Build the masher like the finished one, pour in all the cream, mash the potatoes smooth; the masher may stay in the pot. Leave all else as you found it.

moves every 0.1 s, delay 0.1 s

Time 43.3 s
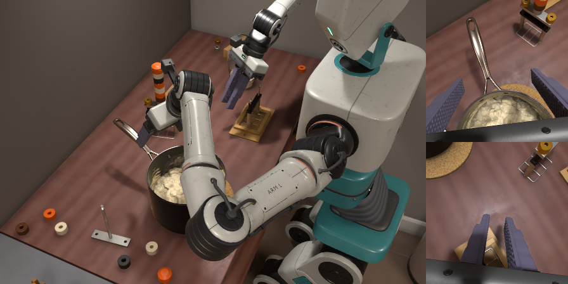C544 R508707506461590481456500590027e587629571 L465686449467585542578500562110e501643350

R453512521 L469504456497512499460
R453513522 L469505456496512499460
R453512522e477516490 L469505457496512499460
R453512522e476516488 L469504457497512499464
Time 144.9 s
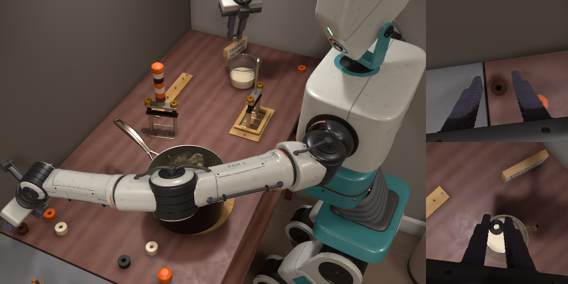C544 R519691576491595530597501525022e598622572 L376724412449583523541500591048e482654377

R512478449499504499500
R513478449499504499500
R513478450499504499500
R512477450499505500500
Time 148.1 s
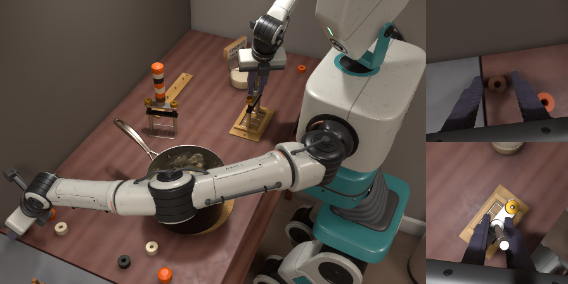C544 R532704519496595531599500511022e580608550 L376732412449583523541500591048e481658378

Re500497497 L500500500500500500460
L500500500500500500460
hold
R500500500 L500500500500500500463
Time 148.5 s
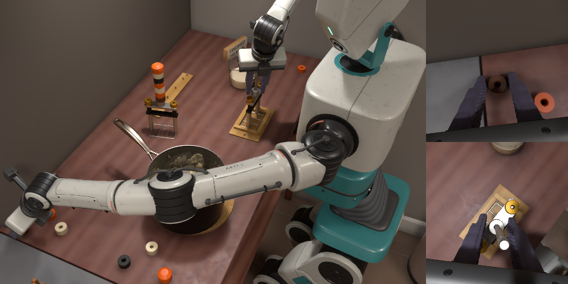C544 R532704519496595531599500511033e580607549 L376732412449583523541500591028e481658378

hold
hold
L500500500
hold
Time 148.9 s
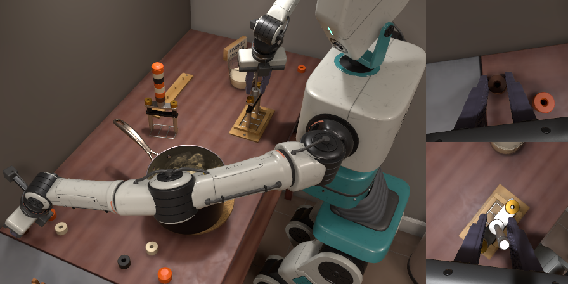C544 R532704519496595531599500511033e580607549 L376732412449583523541500591028e481658378

hold
hold
hold
R500493505 L505493498500501500500
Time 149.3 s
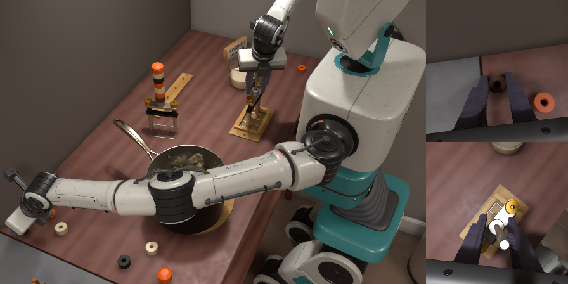C544 R532704519496595531599500511033e580607549 L376732412449583523541500591028e481658378

R499486511500498500500 L511483496500503500500
R500477519500496500500 L518471493500506500500
R502472527500494500500 L524463491500508499500
R508477535500492500500 L528458491500509499500
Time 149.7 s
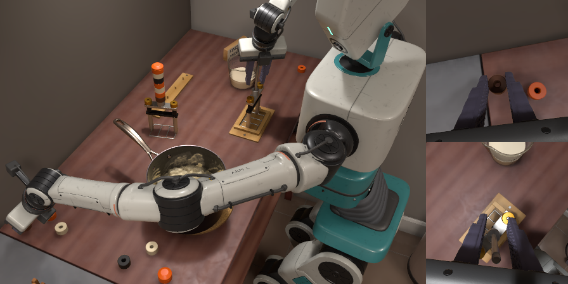C544 R532696525495595530599500515033e585606552 L382724410450583525546501589028e485654371

R516488541500491500515 L531456493500509500500
R524503542501491500500 L535459500500510500500
R528514539501492500500 L539463508500510499500
R529520536501493499500e541522524 L542470518500510499500
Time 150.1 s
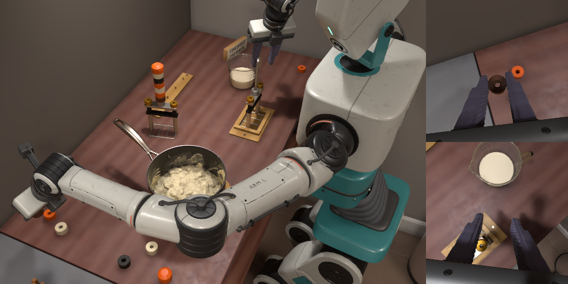C544 R540693542491595529596501528048e602610565 L396705408453582532558501582028e494650356

R529522534500494499500e542527522 L543477526500510499500
R529523534500493500500e544540523 L543483532500510499500
R529523535501493500500e547552523 L543486535500510499500
R530523535501494500500e549556516 L543488536500510499500
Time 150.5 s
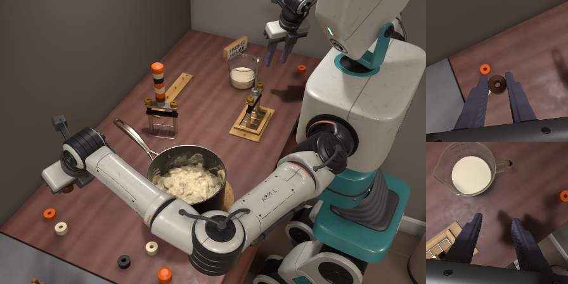C544 R553703558488595528592501538048e622624576 L414696420459583538569501572028e501652349

R530522535501494500500e551558507 L543488536501510499500
R530522535500493499500 L543488536501509499500
R530522535500493499500 L543488535500509499500
R529522535501494500500 L542487535500509499500e497491504
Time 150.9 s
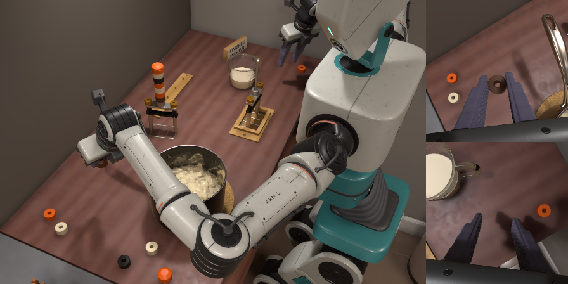C544 R566713573485595526588501548048e644649579 L433690435465583544578501562028e502652348

R529522534501494500500 L542488535500510499500e496487506
R528521532501494500500 L542488535500510500500
R525519529501494500500 L542488535500509500500
R519513522501495499500 L543488535501509499500
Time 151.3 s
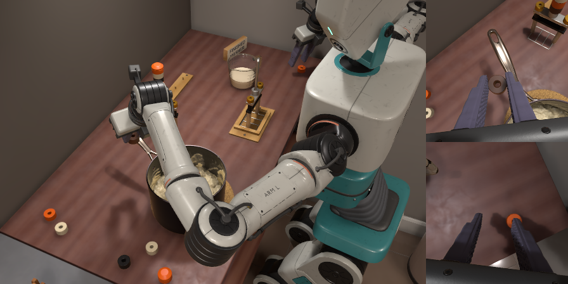C544 R578722587482595525583501556048e663668570 L452685450471583548586501551028e500647350

R512509514 L543488535501509499500
R505504507500499500500 L542488535500509500500e491479518
L542487535500509500500e492475520
L542487535501510499500e493475522
